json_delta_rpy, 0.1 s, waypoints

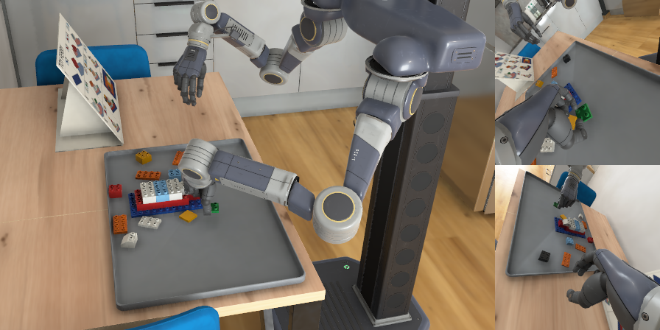R 420 -289 141, 0 0 -100, 57 82 0, 36, tips 15 21 124, 23 73 126, 6 72 126, -10 40 66, -21 39 60. L 461 106 44, 0 0 -100, 18 98 0, 11, tips 18 -29 107, 18 -64 108, 6 -45 63, -10 -43 57, -22 -42 51. Base. Camera 664 1242 907, -21 -81 -54, -97 24 2

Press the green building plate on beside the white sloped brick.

{"right": {"position": {"x": 0.1, "y": -0.4, "z": 0.2}, "rotation": {"roll": -0.1, "pitch": 0.0, "yaw": 0.1}, "thumb": {"thumb_x": -0.1, "thumb_y": 0.2, "thumb_z": 0.0}, "index": {"index_x": 0.2, "index_y": 0.3, "index_z": 0.3}, "middle": {"middle_x": 0.0, "middle_y": -0.2, "middle_z": 0.0}, "ring": {"ring_x": 0.0, "ring_y": 0.0, "ring_z": -0.4}, "little": {"little_x": 0.2, "little_y": -0.1, "little_z": -0.2}}, "left": {"position": {"x": 4.4, "y": -51.3, "z": 6.6}, "rotation": {"roll": -0.3, "pitch": -0.3, "yaw": 6.7}, "grip": 0.00, "thumb": {"thumb_x": 0.7, "thumb_y": -9.1, "thumb_z": -4.4}, "index": {"index_x": 1.6, "index_y": 9.7, "index_z": -4.5}, "middle": {"middle_x": 0.0, "middle_y": -0.3, "middle_z": 0.8}, "ring": {"ring_x": -0.5, "ring_y": 0.6, "ring_z": 0.2}, "little": {"little_x": 0.5, "little_y": 0.5, "little_z": 0.3}}, "base": {"forward": 0.1, "left": -0.1, "turn_left": 0.0}}
